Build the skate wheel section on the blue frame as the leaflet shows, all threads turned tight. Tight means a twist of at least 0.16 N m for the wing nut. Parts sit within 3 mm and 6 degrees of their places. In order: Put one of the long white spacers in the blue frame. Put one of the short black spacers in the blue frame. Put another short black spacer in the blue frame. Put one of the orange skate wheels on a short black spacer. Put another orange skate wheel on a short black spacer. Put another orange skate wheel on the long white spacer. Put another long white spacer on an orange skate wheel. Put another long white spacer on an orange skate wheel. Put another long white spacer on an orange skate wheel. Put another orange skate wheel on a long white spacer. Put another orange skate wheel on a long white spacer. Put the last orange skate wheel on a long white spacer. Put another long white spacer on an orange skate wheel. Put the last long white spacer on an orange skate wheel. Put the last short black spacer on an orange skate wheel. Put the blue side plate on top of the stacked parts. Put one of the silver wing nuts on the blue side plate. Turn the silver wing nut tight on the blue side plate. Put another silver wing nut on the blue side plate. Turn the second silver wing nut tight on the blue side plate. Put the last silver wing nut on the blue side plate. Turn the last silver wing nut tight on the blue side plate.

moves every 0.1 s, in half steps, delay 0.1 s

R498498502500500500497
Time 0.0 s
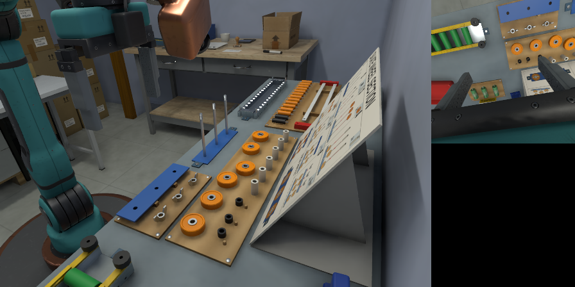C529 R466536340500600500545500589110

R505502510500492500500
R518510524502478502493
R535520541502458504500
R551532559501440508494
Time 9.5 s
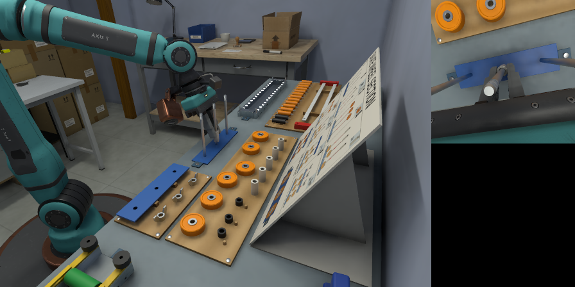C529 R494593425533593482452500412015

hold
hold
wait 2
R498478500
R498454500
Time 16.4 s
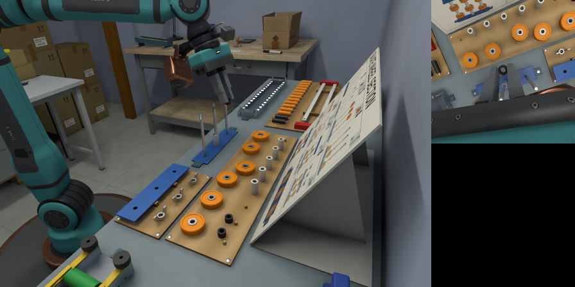C529 R503562415530593477440499420015

R493502626
R494512600
R496520572
R497518540
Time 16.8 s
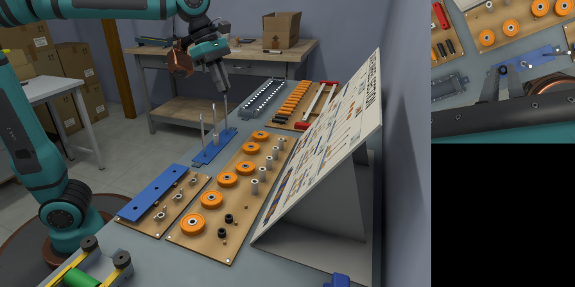C529 R503562436530593477440499420015

hold
hold
hold
hold
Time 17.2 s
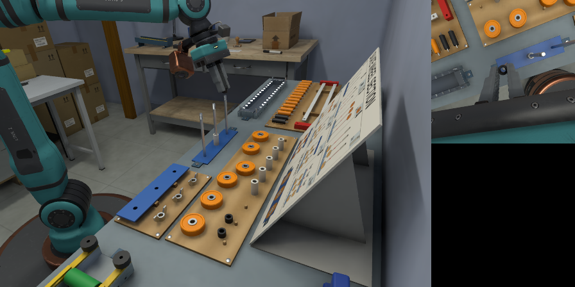C529 R502565441530593478441500420015

hold
hold
R498498498
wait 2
R496502498
R496506498
R496510498
R498518498
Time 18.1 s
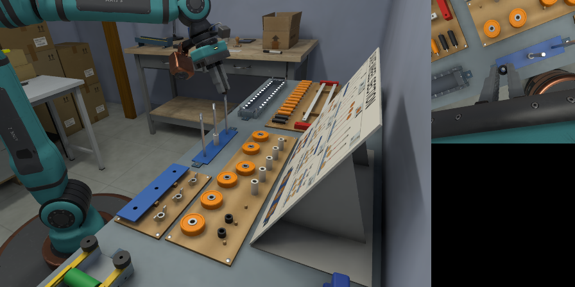C529 R502565440530593478441500419015

R498530500
R498546500
R498572500
R498596500
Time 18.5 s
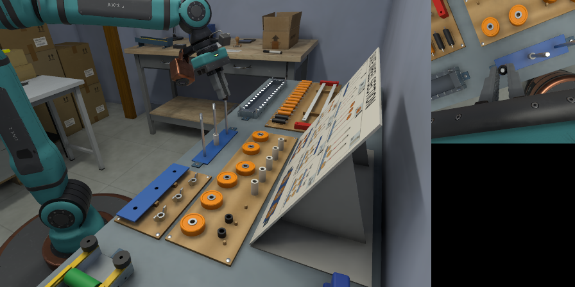C529 R502570440530593477441500420015

R498614500
R498618500
R496602500
R496578500
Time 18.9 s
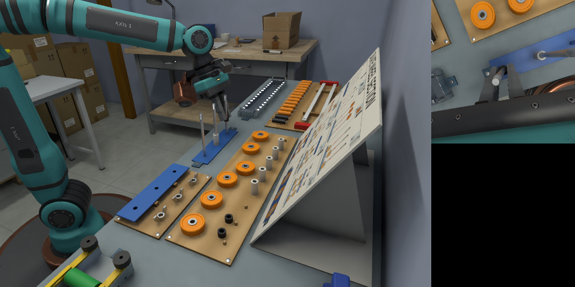C529 R503589440530593477441500420015

R496548500
R498526500500500500510
R498510500
hold
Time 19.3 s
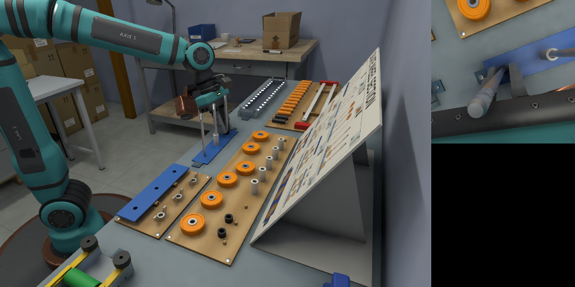C529 R502598440530593477441500420025

hold
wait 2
R498478500
R498456500
R498420500
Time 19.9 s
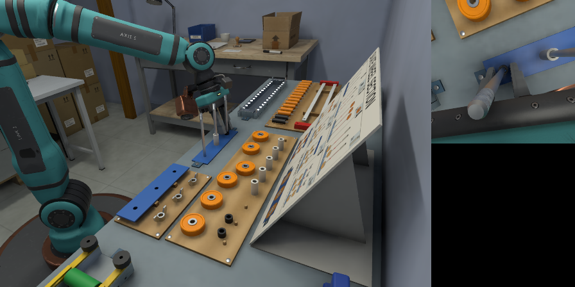C529 R503597440530593477441499420025

R498394500
R498372498
R498362496
R510364479500502500500
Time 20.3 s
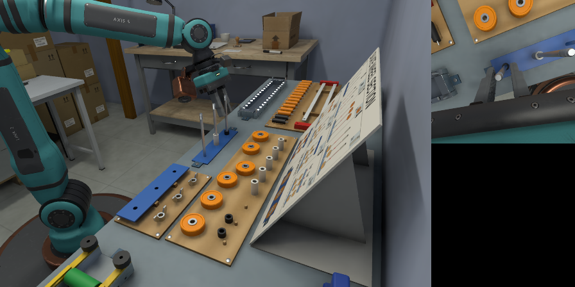C529 R503580440530593477441499419025

R522378458500504500500
R542414425500508498500
R555450400500512498500
R556484378500516498500
